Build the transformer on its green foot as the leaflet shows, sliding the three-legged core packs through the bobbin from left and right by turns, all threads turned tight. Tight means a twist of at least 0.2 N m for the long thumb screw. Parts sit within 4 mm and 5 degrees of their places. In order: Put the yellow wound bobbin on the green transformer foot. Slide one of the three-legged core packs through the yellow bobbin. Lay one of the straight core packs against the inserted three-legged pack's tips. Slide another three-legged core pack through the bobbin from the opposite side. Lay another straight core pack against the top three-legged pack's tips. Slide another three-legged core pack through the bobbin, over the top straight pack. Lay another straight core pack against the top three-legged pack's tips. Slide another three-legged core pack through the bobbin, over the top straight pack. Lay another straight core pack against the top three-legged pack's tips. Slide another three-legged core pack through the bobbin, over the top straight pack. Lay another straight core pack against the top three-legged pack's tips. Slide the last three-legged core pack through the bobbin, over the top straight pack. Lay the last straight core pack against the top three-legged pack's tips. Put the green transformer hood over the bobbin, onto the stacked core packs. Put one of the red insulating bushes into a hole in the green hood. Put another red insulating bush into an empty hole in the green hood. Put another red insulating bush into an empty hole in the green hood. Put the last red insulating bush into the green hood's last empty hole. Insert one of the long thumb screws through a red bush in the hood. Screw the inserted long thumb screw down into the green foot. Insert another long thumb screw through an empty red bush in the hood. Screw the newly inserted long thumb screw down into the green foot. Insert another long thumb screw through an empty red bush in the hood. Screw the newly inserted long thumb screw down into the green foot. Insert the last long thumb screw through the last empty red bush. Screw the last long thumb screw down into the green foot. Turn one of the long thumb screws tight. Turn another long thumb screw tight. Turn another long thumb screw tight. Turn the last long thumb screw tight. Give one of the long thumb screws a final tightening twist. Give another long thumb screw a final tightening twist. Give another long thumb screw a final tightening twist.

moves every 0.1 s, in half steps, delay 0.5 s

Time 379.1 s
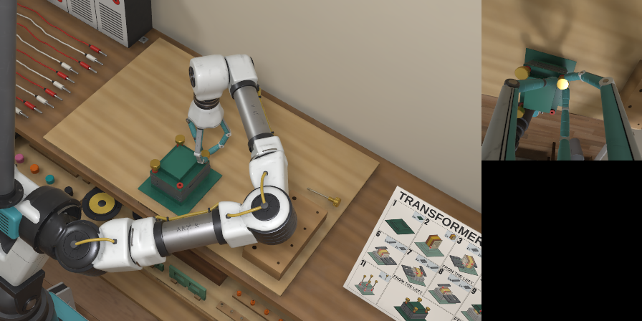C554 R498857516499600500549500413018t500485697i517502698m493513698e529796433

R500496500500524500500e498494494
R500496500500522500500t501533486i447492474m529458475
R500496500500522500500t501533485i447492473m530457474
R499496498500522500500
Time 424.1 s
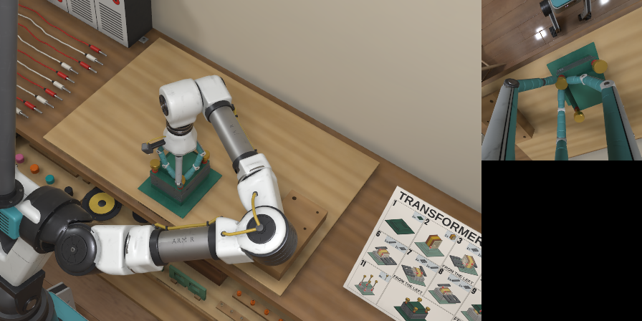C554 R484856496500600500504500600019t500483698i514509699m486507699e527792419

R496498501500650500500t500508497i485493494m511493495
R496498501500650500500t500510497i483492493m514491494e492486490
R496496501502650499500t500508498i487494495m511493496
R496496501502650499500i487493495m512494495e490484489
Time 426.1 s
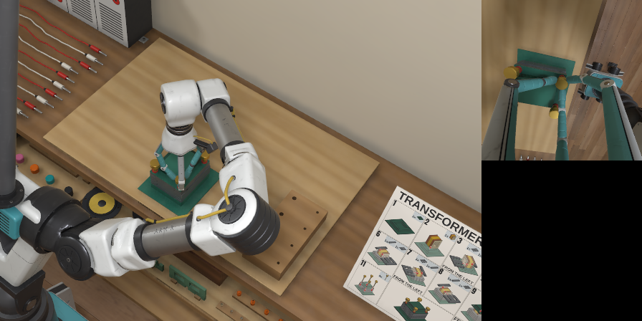C554 R484857496500600500408500460019t500484698i514508698m487509698e514769413

R497496499500446500500t500499500i500501500m499501500e523528501
R497498499500382500500t500499500i501501500m499501500
R498498501500358500500t500498500i502500500m499502500
R498498501499352498500t500498500i502500500m499501500e539550504
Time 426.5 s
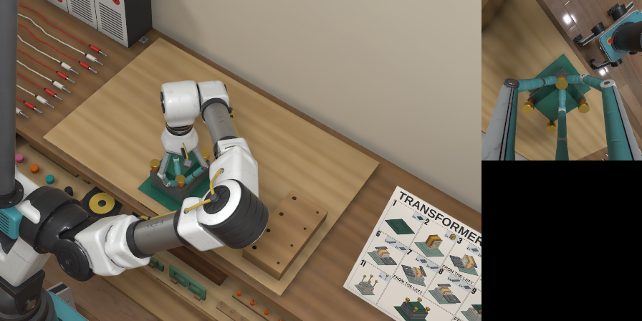C554 R484857496500600500411500545019t500483698i514508699m487508698e507761412

R497498499499350498500t500496500i505502500m495503500
R497498499499350498500t500496500
R497496499500352500500t500496501m495502501e529544505
R496496499500352500500i502501500
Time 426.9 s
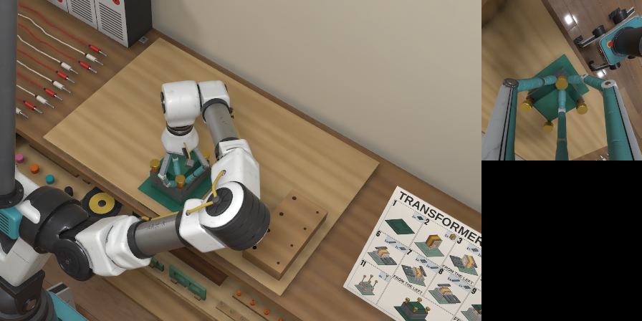C554 R484857496500600500400500499024t500482698i516510699m485510699e512766413

R496498499500352500500t500498501
R498500501500350500500e525540504
R497498499499350498500
R498498501500350500500e523540505
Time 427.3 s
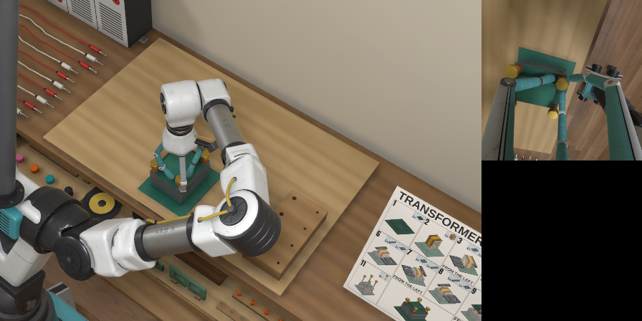C554 R484856496500600500438500421034t500477699i521512699m480513699e517773414

R497498499500352500500
R496498499500352500500
R497498499500352500500e516534503
R498498501500350500500
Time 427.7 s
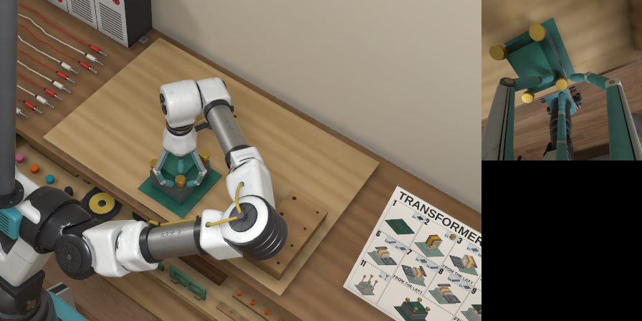C554 R484857496500600500523500403037t500475700i522513699m479513700e521779415

R498498501500350500500
R498496501500350500500e513530506
R496496499499350498500t500503500i498499500m503498500
R497498499499352498500t500509500i493496500m508495500e513530506
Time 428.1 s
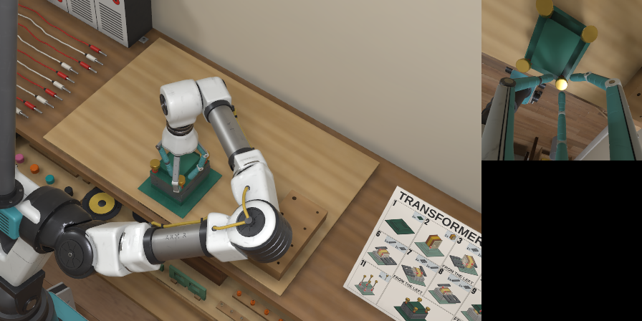C554 R484857495500600500590500456037t500475700i522513699m479513700e523783416

R497498499500352500500t500502500i498499500m502498500
R497498499500352500500t500506498i492495498m508495497e510530505
R496498499500362500500t500512496i485491495m515491494
R496498501500404500500t500518494i479488492m521488492
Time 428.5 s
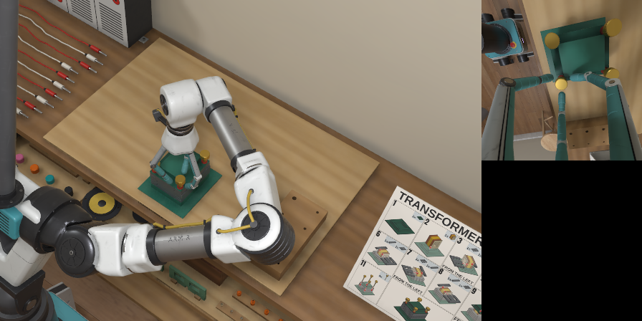C554 R484856495500600500590500543036t500475700i522512699m479512700e525788417

hold
Ri482488493m520491493
Rt500514496
hold
